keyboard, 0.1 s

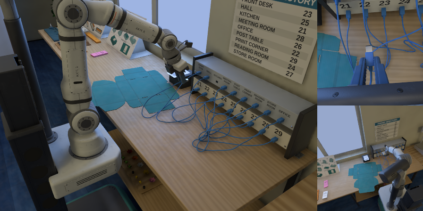R 107 551 1062, 34 91 24, 56 1 -83, 14. Base. Camera 745, 0 55 84, 100 0 0

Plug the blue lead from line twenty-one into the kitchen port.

> d23 f3 w2 x14
